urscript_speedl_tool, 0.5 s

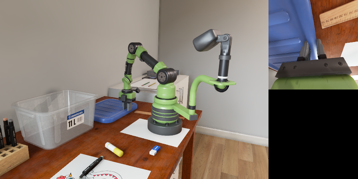R -43 412 1200, 0 100 0, 86 1 -51, 22. Camera 448, 0 24 97, 100 0 0

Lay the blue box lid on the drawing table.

speedl(in_tool([0.000, -0.002, 0.006, -0.02, 0.00, 0.00]), a=5)
rq_move(156)
